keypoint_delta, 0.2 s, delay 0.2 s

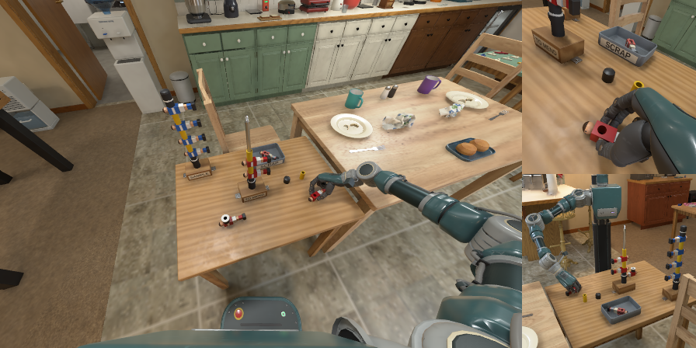R 231 632 392, -32 91 -25, -60 0 80, 19, tips 15 29 125, 24 64 125, 6 63 125, -10 40 65, -21 39 59. Base. Head 0 51. Camera 654, 0 78 62, 100 0 0

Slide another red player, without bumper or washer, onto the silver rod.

R494456500490500512509500486t501514496i499494498m500492497r500500495l501501496 B500500500 E500500
